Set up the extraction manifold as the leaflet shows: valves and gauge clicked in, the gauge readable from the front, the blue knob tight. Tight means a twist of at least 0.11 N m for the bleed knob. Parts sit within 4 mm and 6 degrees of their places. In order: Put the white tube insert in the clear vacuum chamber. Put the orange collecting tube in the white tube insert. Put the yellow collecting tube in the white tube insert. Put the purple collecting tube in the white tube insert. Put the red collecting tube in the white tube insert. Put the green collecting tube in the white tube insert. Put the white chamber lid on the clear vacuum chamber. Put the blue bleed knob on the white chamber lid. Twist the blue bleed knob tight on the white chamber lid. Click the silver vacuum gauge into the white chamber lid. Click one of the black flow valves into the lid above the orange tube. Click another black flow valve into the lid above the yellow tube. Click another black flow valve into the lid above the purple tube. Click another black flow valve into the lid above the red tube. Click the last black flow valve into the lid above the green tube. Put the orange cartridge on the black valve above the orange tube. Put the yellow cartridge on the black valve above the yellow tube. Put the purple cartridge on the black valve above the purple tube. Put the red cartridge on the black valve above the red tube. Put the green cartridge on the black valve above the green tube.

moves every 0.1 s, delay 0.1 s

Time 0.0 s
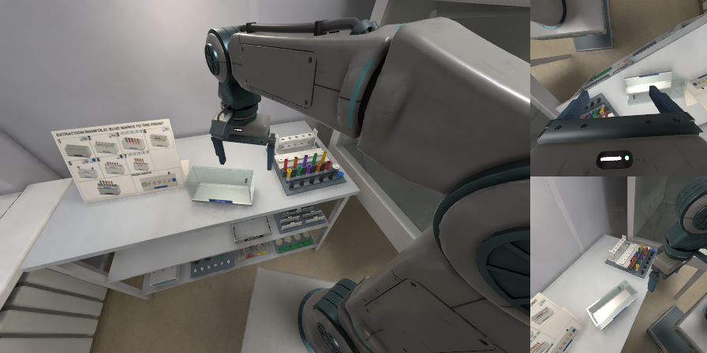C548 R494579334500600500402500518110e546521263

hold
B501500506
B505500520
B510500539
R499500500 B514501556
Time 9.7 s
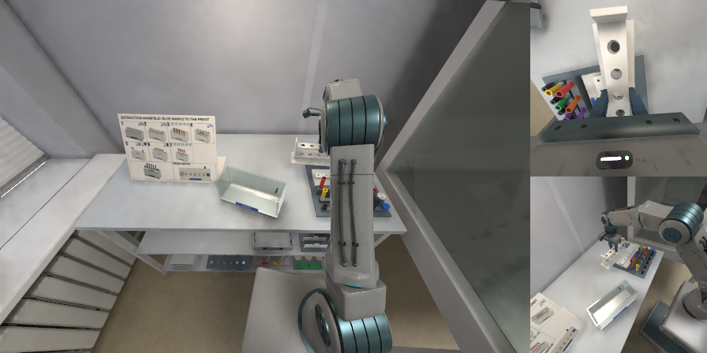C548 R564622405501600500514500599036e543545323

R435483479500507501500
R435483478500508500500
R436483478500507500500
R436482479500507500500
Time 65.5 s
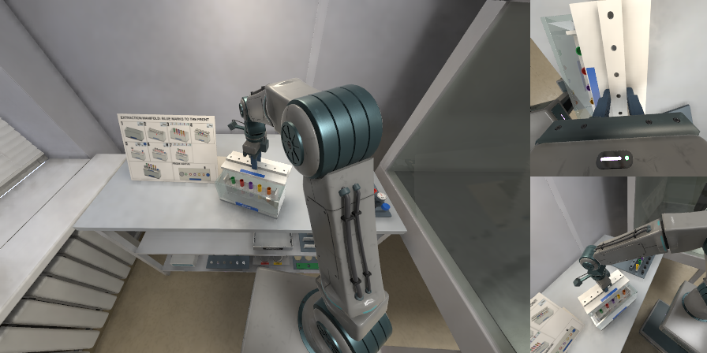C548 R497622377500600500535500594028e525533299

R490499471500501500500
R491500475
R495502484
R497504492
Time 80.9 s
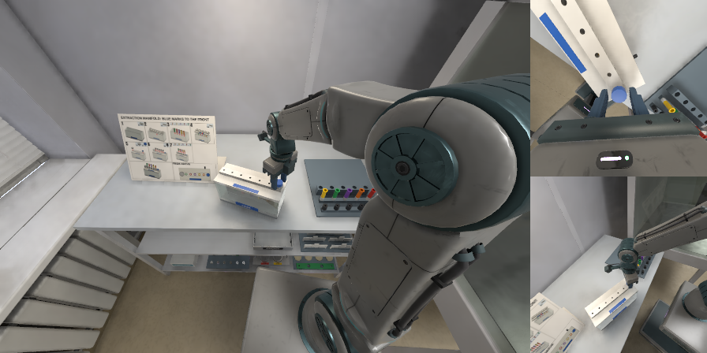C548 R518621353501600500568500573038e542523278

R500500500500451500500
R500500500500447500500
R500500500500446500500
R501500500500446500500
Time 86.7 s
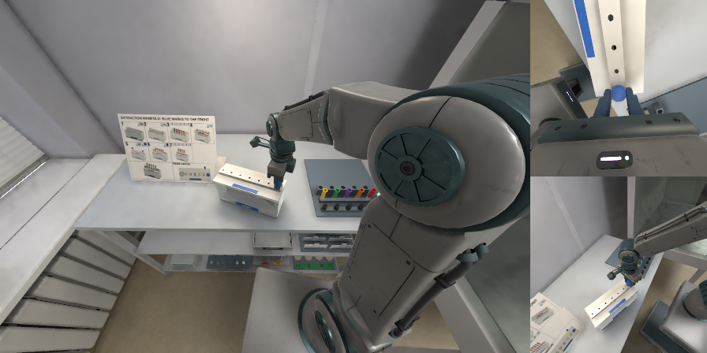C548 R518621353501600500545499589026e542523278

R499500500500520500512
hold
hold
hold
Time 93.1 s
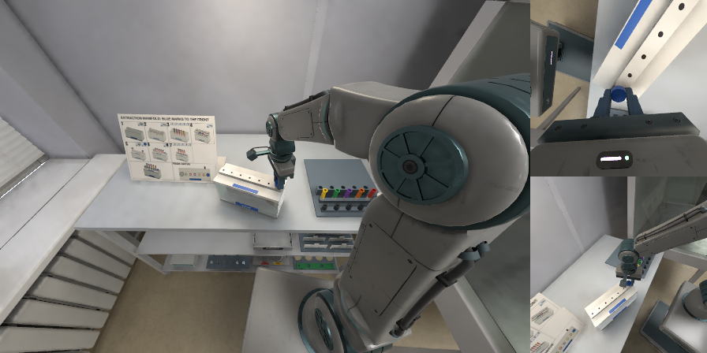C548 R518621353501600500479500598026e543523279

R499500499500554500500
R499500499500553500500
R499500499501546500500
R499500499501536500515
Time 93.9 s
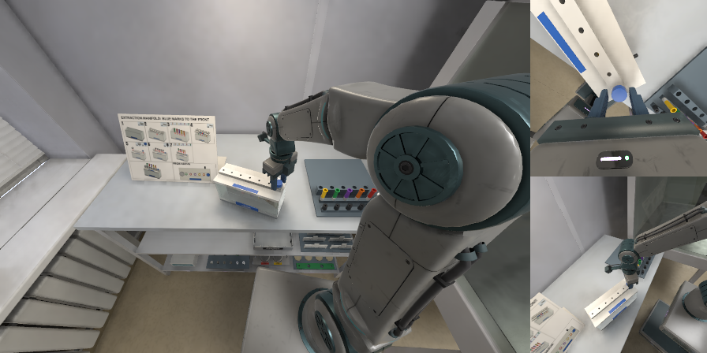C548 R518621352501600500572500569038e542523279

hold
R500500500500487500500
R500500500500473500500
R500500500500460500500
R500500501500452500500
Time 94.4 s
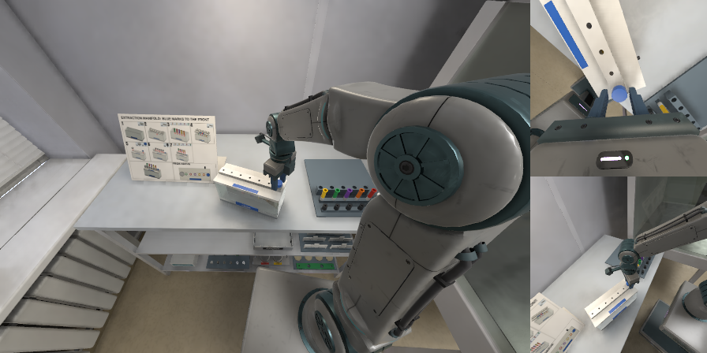C548 R518621352501600500558500581038e542523279

R500500500500447500500
R500500500500446500500
R501500500500446500500
R500500500500446500500
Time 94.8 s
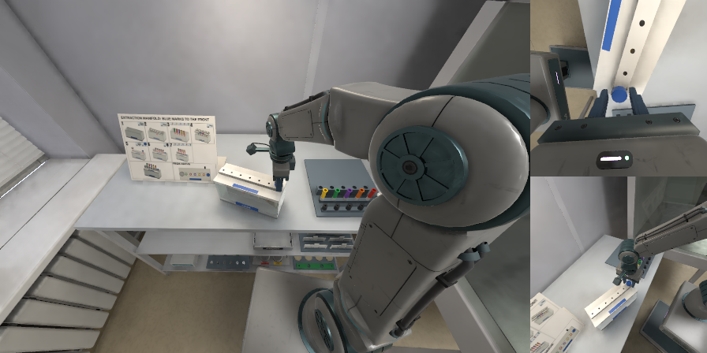C548 R518621353501600501490500600038e543523279

R500500500500446500500
R500500500500446500500
R500500500500446500500
R500500500500446500500
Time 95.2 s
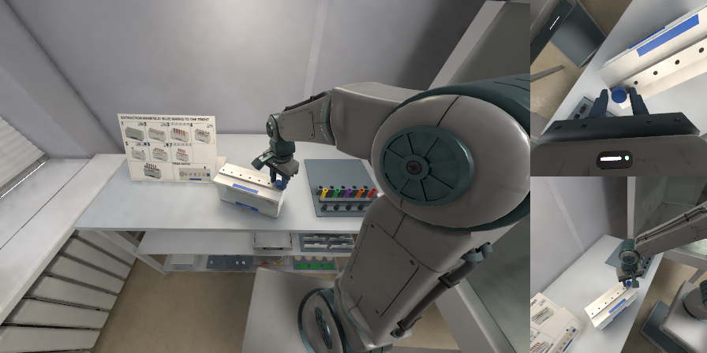C548 R518621353500600501423500564038e543523278

R500500500500446499500
R500500500500446499500
R500500500500446500500
R500500500499446500500
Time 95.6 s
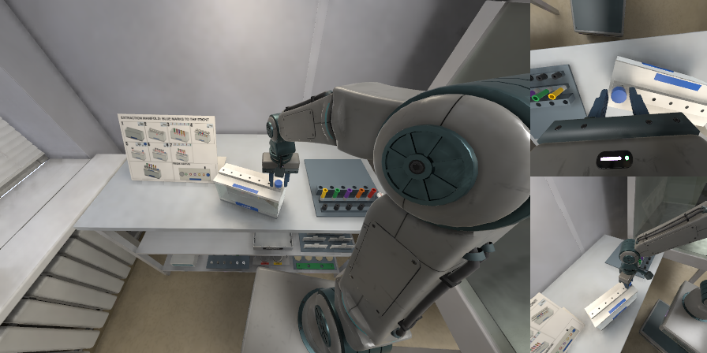C548 R518621353501600501400501493038e544523279

R500500500500446500500
R500500500500446500500
R500500500500446500500
R500500500500446499500e497500500
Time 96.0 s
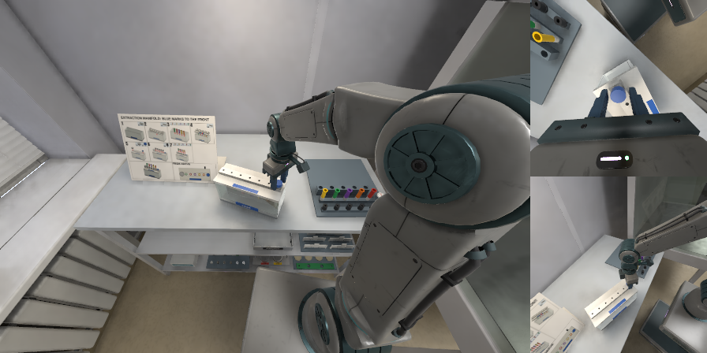C548 R518622353500600501434500425038e544523279

R500500500500446500500
R499499499500446500500
R501499500500446500500
R501500500500447500500
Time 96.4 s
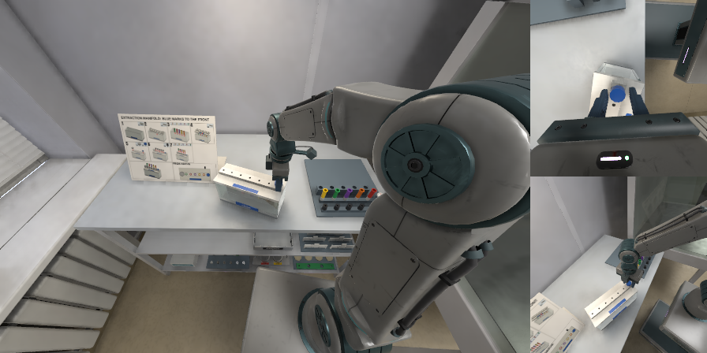C548 R518621353500600500505500400038e544523279

R500500500500454500500
R500500500500465500500
R500500500500480500500
R500500500500492500500
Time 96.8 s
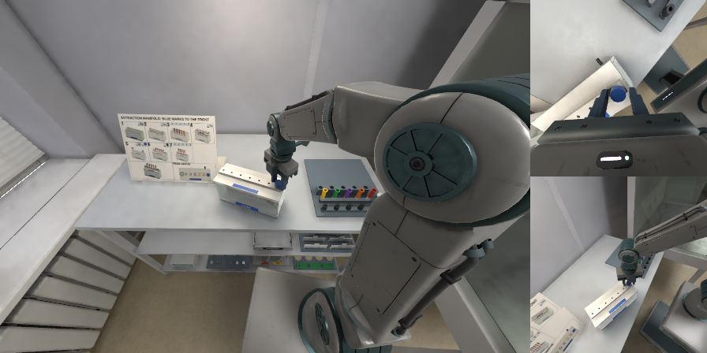C548 R518621353500600500564500423038e544523279

hold
R500500500500500500462
hold
hold
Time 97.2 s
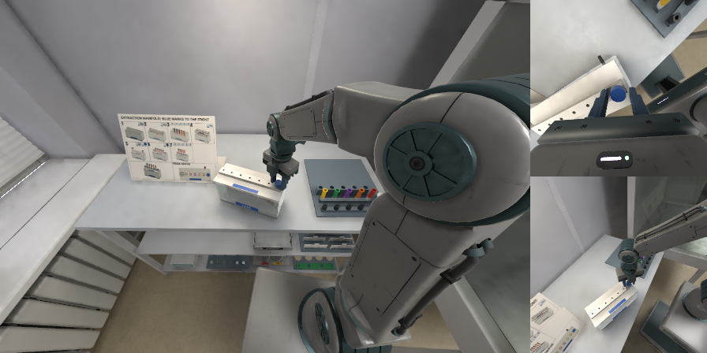C548 R518621353500600500570500428029e544523279

hold
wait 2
R501500500500514500500
R501500500500529500500
R500500500500543500500
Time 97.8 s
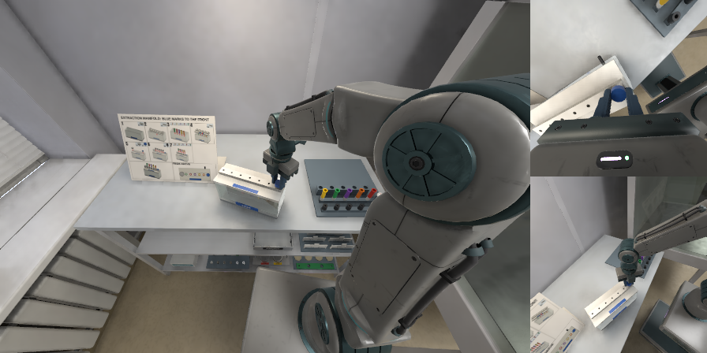C548 R518621353500600500565500424026e544523279

R500500500500552500500
R500500500500557500500
R500500499500558500500
R500500499500557500500
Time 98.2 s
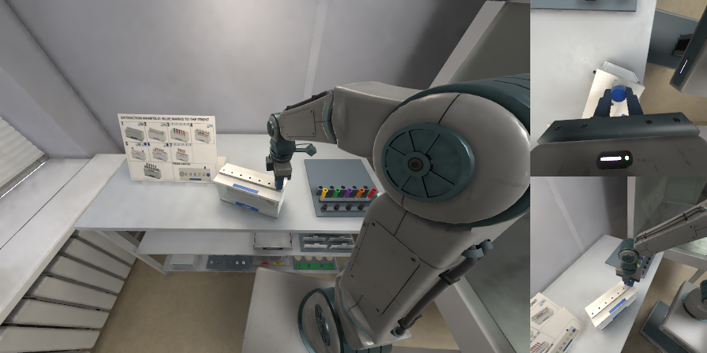C548 R518621353500600500501500400026e544523279

R500500499500557500500
R500500499500557500500
R500500499500558500500
R500501499500558500500
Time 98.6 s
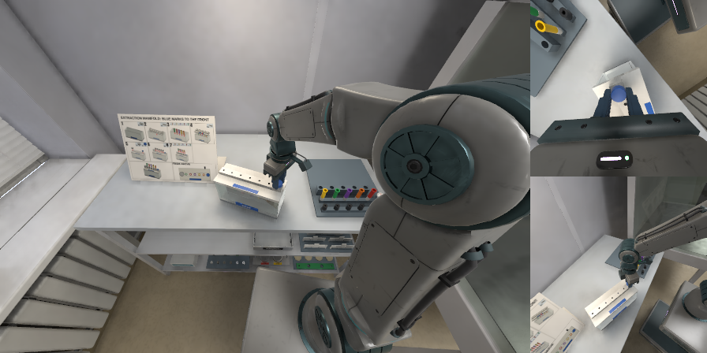C548 R518622353500600501428501431026e543523279

R500501498500558500500
R500501498500557500500
R499501498499557500500
R499501498499557500500
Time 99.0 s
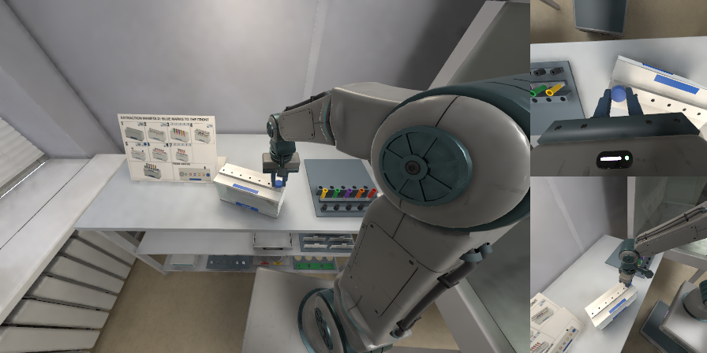C548 R518622353500600502400500506026e543523278

R499501498500558500500
R499500498500558500500
R499501498500557500500
R499501499500557500500
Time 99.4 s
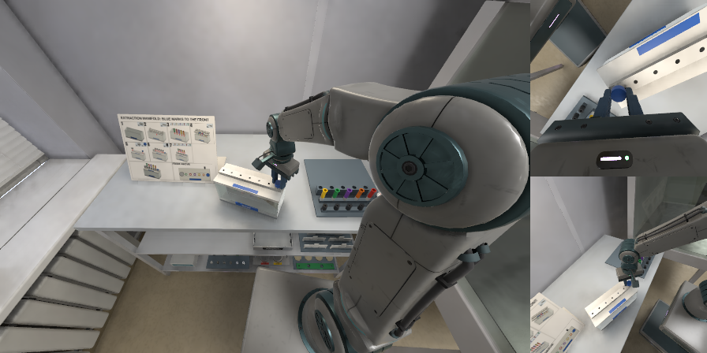C548 R518622353501600501437500578026e542523278

R498501499500557500500
R498501499500558500500
R499501499500556500500
R499501499500548500500
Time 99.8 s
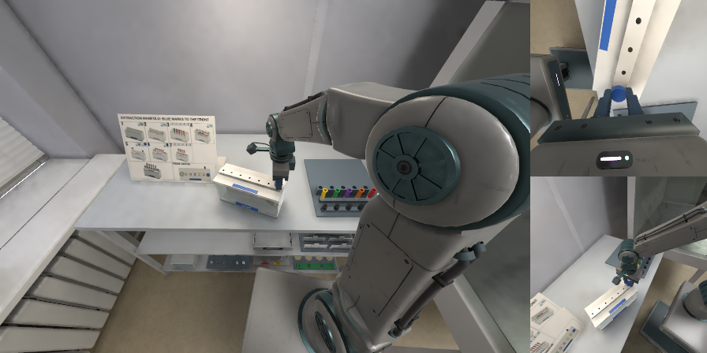C548 R518622353501600500513500599026e542523279

R499501499500538500500
R499501499500526500500
R499500499500516500500
R499500499500509500500
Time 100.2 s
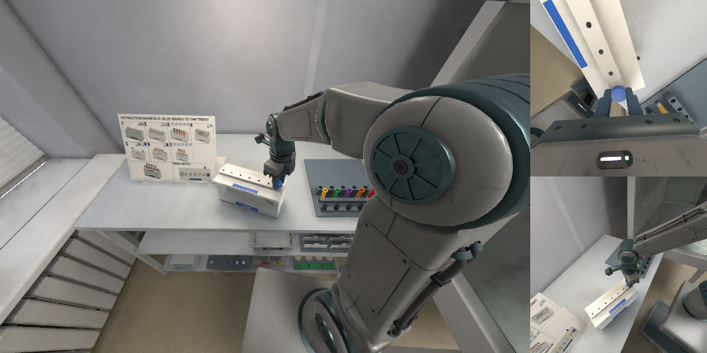C548 R518622353501600500564500577026e541523279

R499500499500506500500
hold
hold
hold
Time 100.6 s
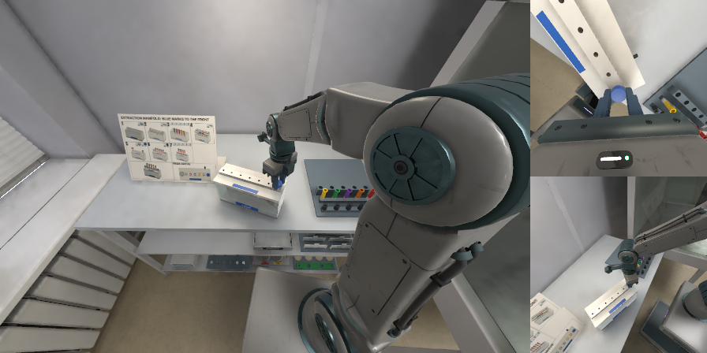C548 R518622353501600500571500570026e541523279

R499500500500501500500
hold
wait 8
R500500499501503500500
R500500499501505500500
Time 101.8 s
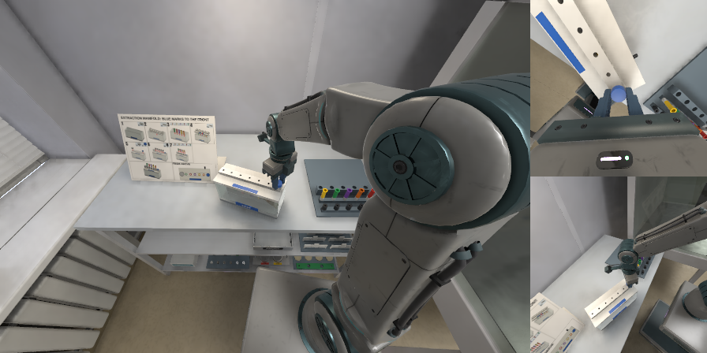C548 R518622353501600500572500569026e541523279

R500501500500506500500
R499501500500506500500
R499501500500508500500
R499500500500510500500
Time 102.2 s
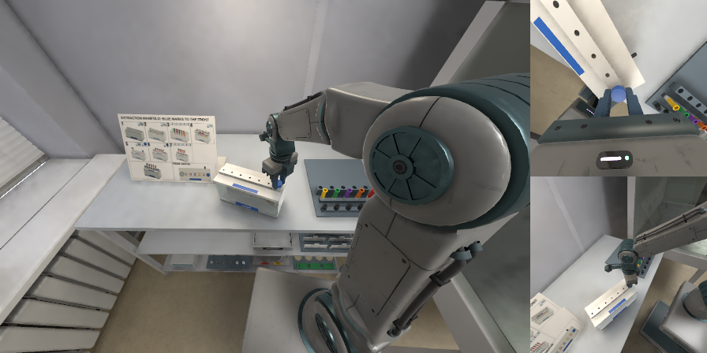C548 R518622353501600500577500564026e541523279

R500500500500509500500
R500500500501506500500
hold
R500500500500503500500
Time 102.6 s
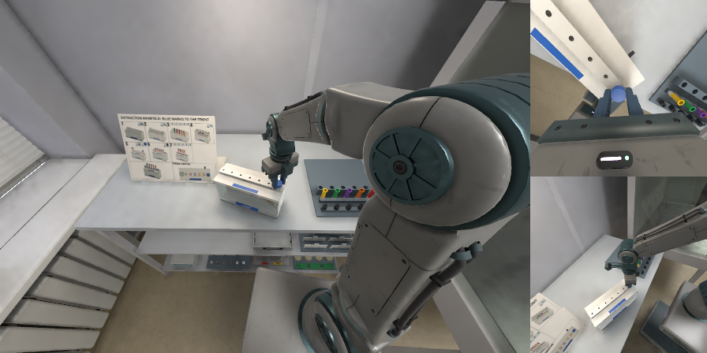C548 R518622353501600500583500556026e541523279

R500500500500503500500
hold
hold
R499500500500502500515
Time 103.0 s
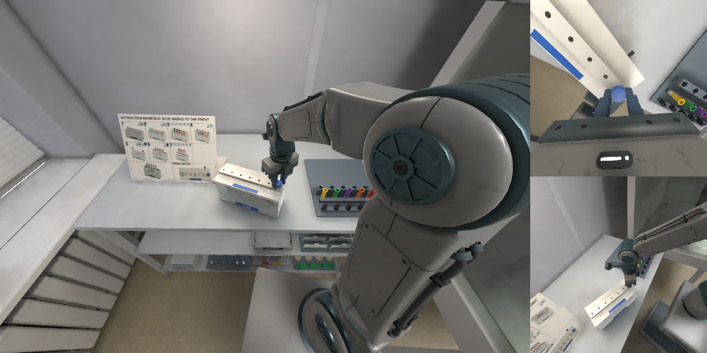C548 R518622353501600500583500556026e541523279

R499500500500502500513
R500500500
hold
R501494500
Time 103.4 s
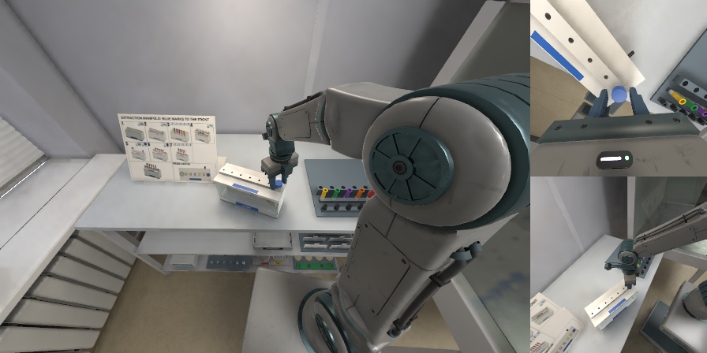C548 R518622353501600500584500554039e541523279

R501483500
R510477500500499500500
R525481501500497500500
R543491503500491500500
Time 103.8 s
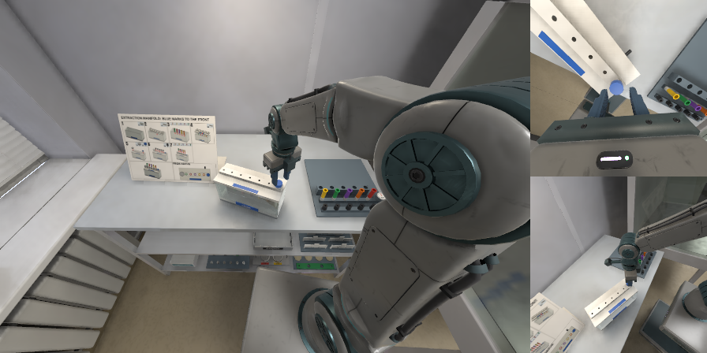C548 R521615353501600500584499555039e543523276

R557501505500484500500
R565508505500480500500
R568512504500480500500
R568513504500481500515
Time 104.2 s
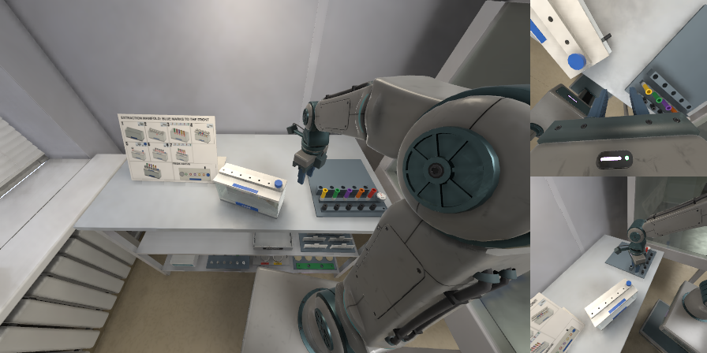C548 R544616354500600500569500572039e546522274

R567513504500482499500
R567513505500482499500
R567514505500482499500
R567514504500482500500
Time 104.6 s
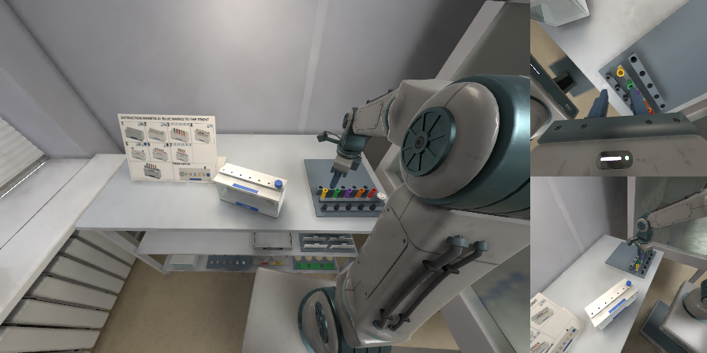C548 R572621356500600500548500588039e550523280

R567514504500482500500
R567514505500481499500
R567514505500481499500
R564515504500481500500
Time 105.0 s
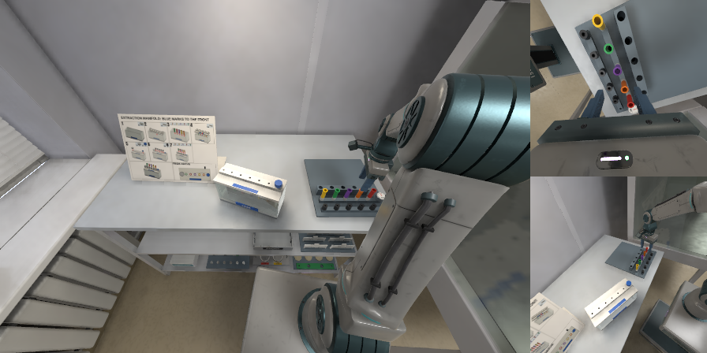C548 R599627358500600500524500597054e556527291

R560515503500481500500
R549515503500485499500
R533514502501492499500
R517510501
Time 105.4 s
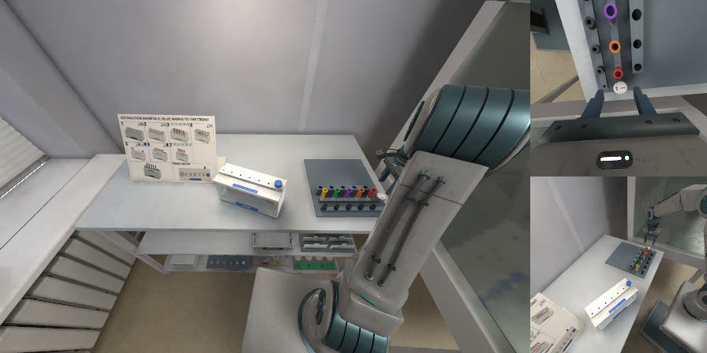C548 R622633359500600500501500600054e568533302

R506505500
hold
hold
hold
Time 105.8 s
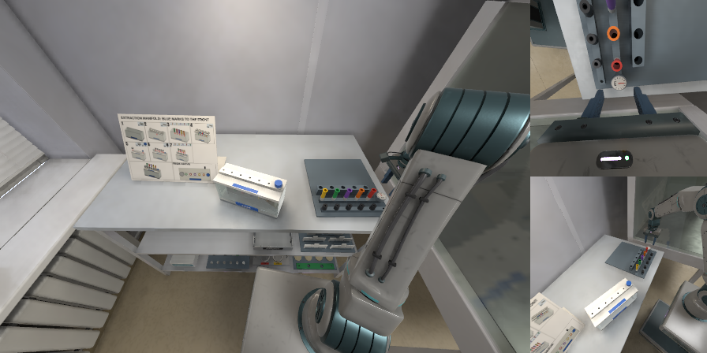C548 R625635359501600500500500600054e571535304

hold
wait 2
R501510500
R501520500499500500500
R501528500
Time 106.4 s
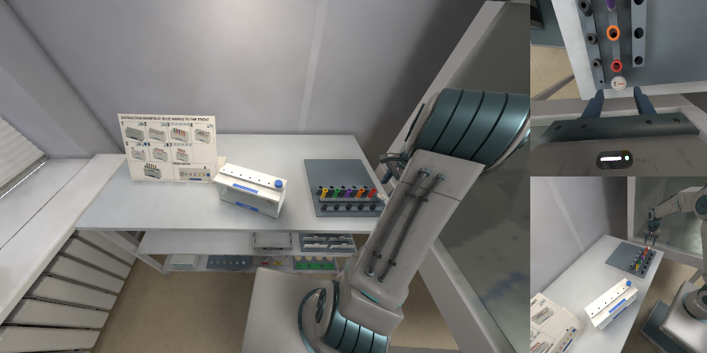C548 R625638359501600500500500600054e571535305

R500529501
R500526500
R500519500
R500510499
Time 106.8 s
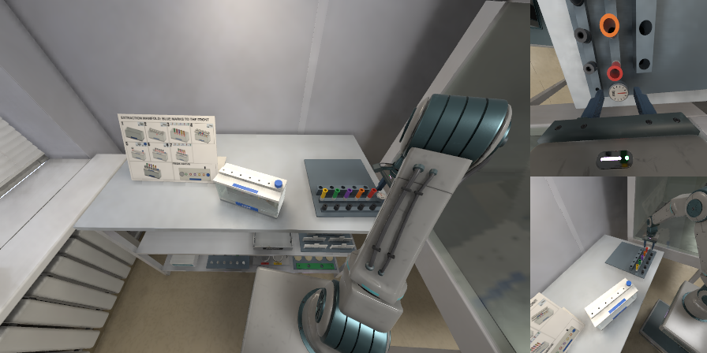C548 R625649359501600499500501600054e573539310

hold
R500500500
R500500500500500500460
R500500500500500500460
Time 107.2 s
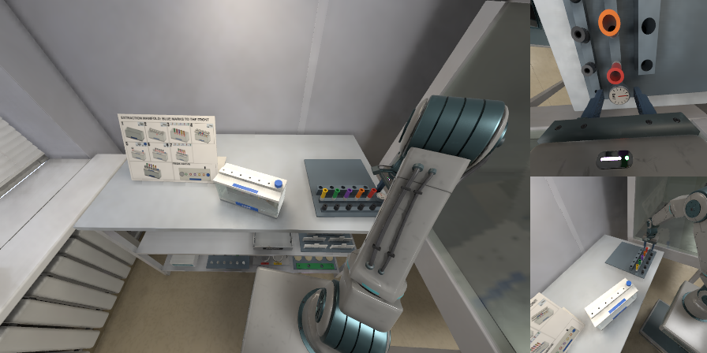C548 R625651359501600500500500600053e574540311

R500500500500500500461
hold
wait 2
R500487500
R500472500
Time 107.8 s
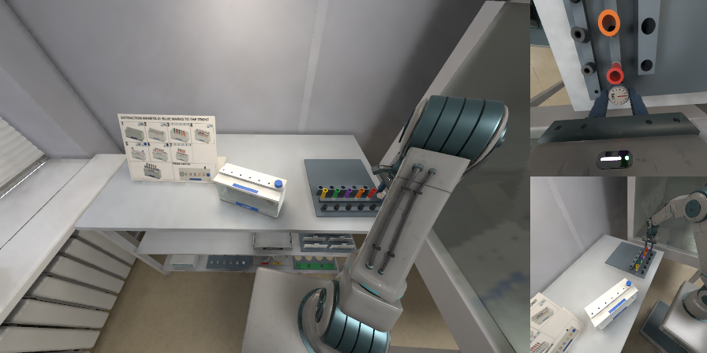C548 R625650359501600499500501600037e574540311

R497457501
R492452501
R478454502
R461463503500502501500
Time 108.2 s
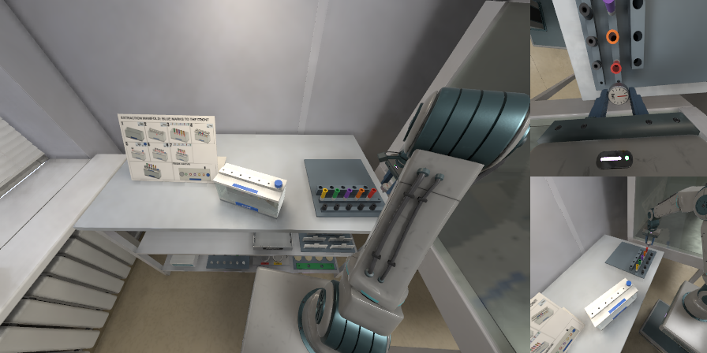C548 R623633360501600500500500600037e570535304

R446473505500504500500
R439481506500505500500
R436487505500504500500
R435489505500504501500
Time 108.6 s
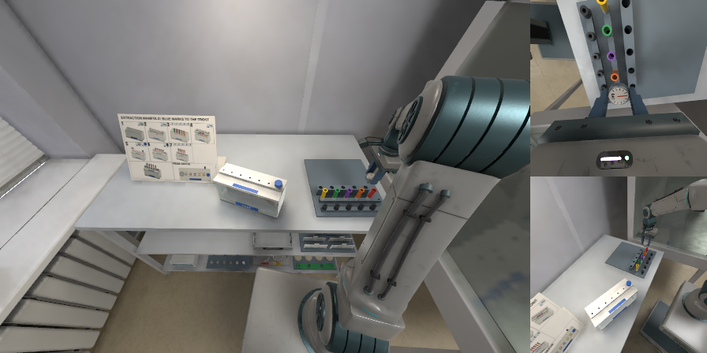C548 R601623362501600500506500600037e559529295

R434490505500504501500
R434490506500505501500
R434491505499505500500
R435491506500504500500
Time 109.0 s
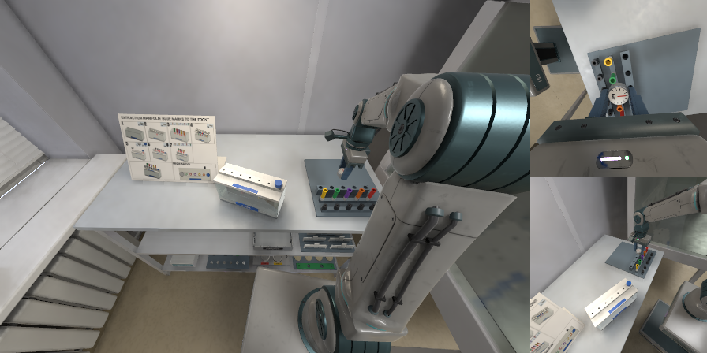C548 R574619364500600500512500599037e552525287

R435491506500504500500
R435490505500504501500
R434490505500504501500
R435491505500504501500
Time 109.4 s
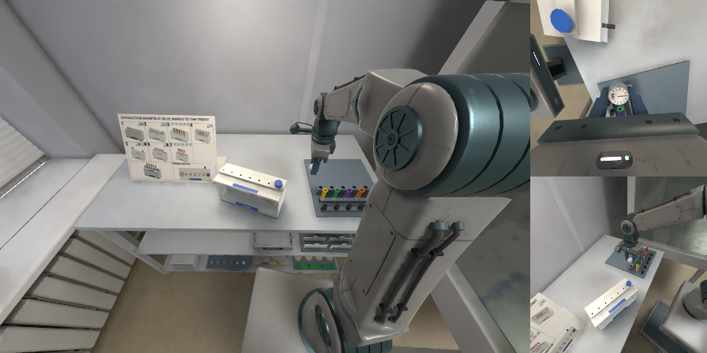C548 R547615366501600500518500598037e546525285

R435491505500505500500
R435491506500505500500
R434491506500504501500
R435491505500504501500
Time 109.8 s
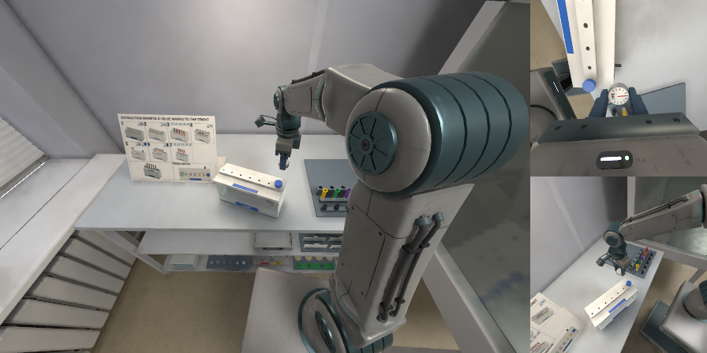C548 R520611369501600500525500597037e540526287

R435491505500504500500
R435491505500504500500
R434492506500504501500
R435493505500505501500
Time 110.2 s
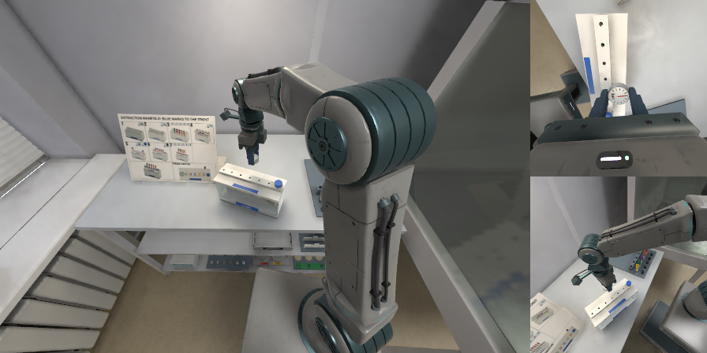C548 R493607371501600499530500595037e531529294

R439498505500505500500
R446504504500504500500
R463511503
R480514501
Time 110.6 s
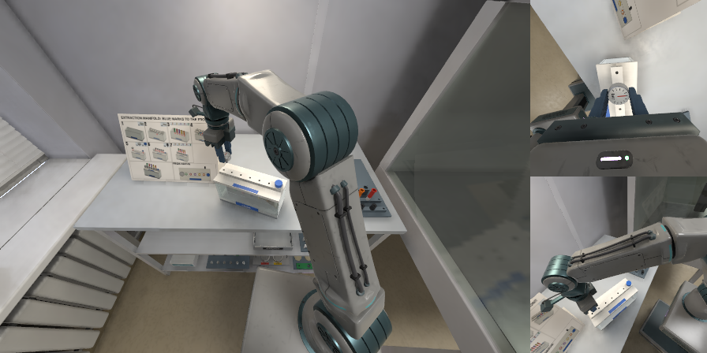C548 R469607373501600499536501593037e519536301

R494509501
R499503500
hold
hold
hold
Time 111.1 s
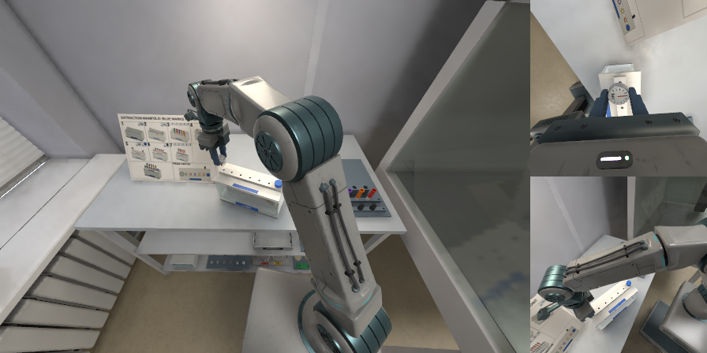C548 R466610373500600499536501593037e516538304

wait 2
R500501500
R500503500
R500505501
R501506501
R501506501
